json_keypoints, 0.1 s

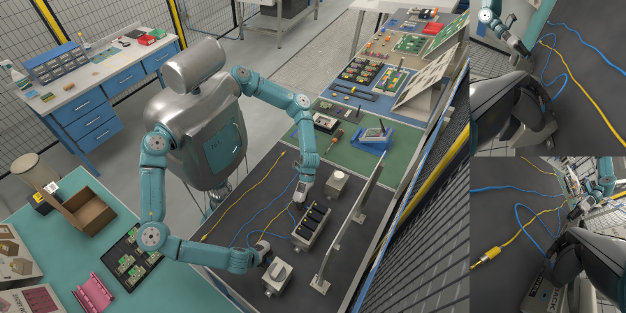R 489 -225 38, 30 2 -95, -8 100 0, 0, tips 19 38 106, 19 53 108, 7 45 63. L 488 62 34, 28 0 -96, -4 100 -1, 0, tips 19 -38 105, 19 -52 108, 7 -45 63. Base. Camera 712 -499 1056, -49 46 -74, 77 62 -13
{"right": {"points": [453.2, -227.2, 152.3, 489.8, -234.6, 37.8, 488.1, -214.7, 37.7], "thumb": [18.8, 38.5, 106.1], "index": [19.2, 52.8, 108.3], "middle": [6.6, 44.9, 62.9]}, "left": {"points": [453.9, 61.8, 149.0, 487.2, 72.1, 33.7, 487.9, 52.1, 33.9], "thumb": [18.7, -37.9, 105.4], "index": [19.4, -52.1, 107.9], "middle": [6.7, -44.6, 63.2]}, "base": [0.0, 0.0, 0.000]}

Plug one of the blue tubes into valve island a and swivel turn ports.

{"right": {"points": [453.0, -227.2, 152.7, 489.8, -234.6, 38.3, 488.1, -214.7, 38.2], "thumb": [17.8, 35.9, 105.5], "index": [18.7, 57.3, 106.3], "middle": [6.6, 43.8, 70.1]}, "left": {"points": [456.5, 61.8, 151.8, 490.2, 72.2, 36.6, 491.1, 51.9, 36.8], "thumb": [18.2, -35.9, 105.4], "index": [18.8, -57.6, 106.4], "middle": [6.7, -43.6, 70.3]}}
